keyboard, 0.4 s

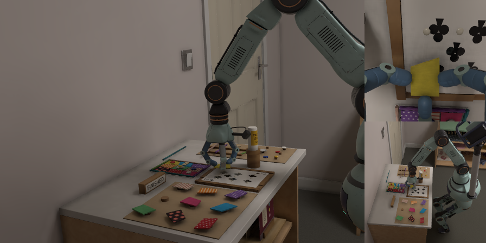R 99 433 1213, 0 100 0, -84 0 -53, 33, tips 0 -26 132, 21 13 132, -20 11 132. Base. Camera 1253, -2 22 98, 100 7 0

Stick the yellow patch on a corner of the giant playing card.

> f11 w1 x3 index 1 1 2 middle 1 0 0
